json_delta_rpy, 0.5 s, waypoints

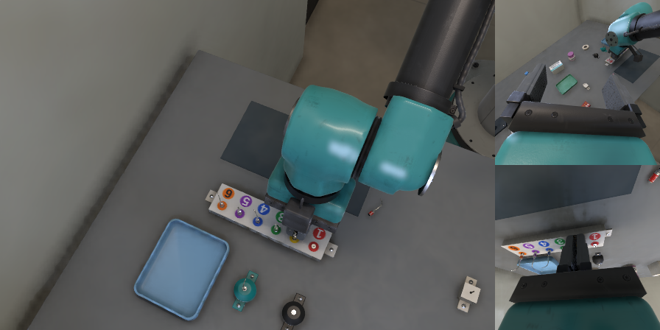R 839 59 32, 22 13 -97, -52 85 0, 4. L 559 246 293, 97 -7 -24, -17 -89 -42, 94. Camera 968 187 656, -17 -35 -92, -83 55 -6

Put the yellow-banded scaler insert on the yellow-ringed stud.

{"right": {"position": {"x": -1.4, "y": -1.2, "z": -2.4}, "rotation": {"roll": -1.3, "pitch": 1.6, "yaw": -0.4}, "grip": 0.06}, "left": {"position": {"x": 0.2, "y": -0.2, "z": 0.0}}}
